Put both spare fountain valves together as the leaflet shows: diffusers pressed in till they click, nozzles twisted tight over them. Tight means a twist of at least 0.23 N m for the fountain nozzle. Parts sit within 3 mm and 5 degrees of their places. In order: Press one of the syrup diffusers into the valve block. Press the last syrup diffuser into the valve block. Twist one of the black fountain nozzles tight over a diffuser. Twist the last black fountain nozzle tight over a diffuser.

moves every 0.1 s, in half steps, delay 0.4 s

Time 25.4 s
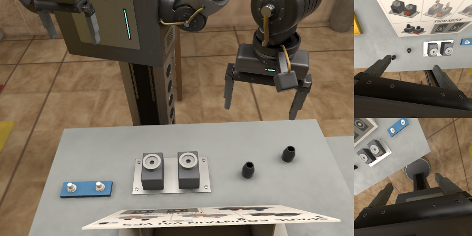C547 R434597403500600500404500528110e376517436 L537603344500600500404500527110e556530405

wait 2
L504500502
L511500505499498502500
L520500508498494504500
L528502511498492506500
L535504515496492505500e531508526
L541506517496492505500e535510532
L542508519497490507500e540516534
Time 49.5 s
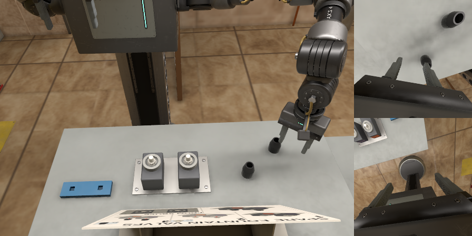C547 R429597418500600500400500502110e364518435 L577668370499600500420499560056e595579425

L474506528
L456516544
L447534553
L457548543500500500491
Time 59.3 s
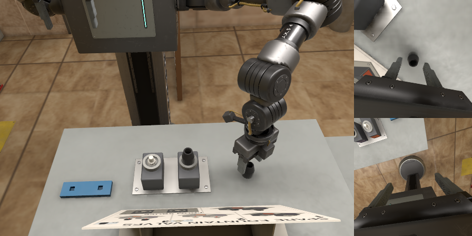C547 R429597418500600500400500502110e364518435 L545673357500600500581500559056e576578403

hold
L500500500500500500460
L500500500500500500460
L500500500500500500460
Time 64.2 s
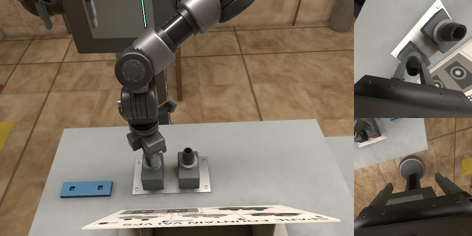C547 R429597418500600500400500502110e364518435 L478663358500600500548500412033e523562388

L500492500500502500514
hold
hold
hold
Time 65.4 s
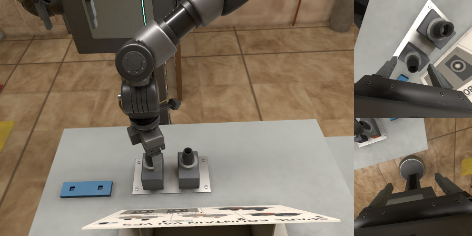C547 R429597418500600500400500502110e364518435 L479658358500600500541500409080e525558390

L533444533
L517470518
hold
L500500500
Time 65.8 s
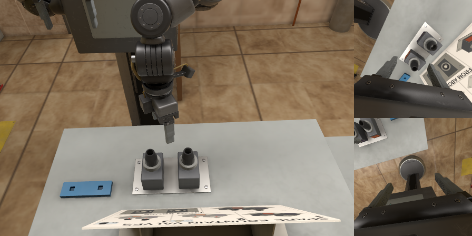C547 R429597418500600500400500502110e364518435 L488640368500600499541499409080e538545400

hold
hold
hold
hold
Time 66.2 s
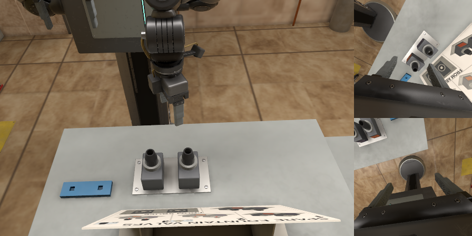C547 R429597418500600500400500502110e364518435 L493632372500600499541499409080e543541405

hold
hold
hold
hold
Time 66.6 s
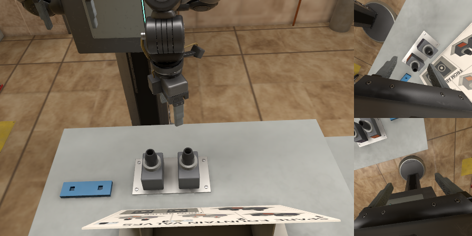C547 R429597418500600500400500502110e364518435 L493632372500600500541500409080e543541405

hold
hold
hold
hold
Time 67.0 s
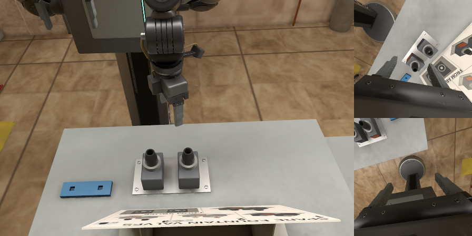C547 R429597418500600500400500502110e364518435 L493632372500600500541500409080e543541405

hold
hold
hold
hold
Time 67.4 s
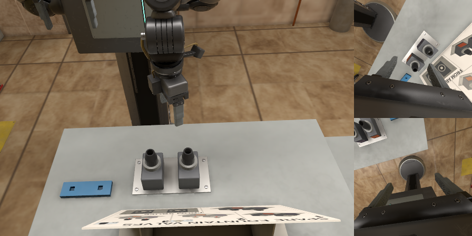C547 R429597418500600500400500502110e364518435 L493632372500600500541500409080e543541405

done
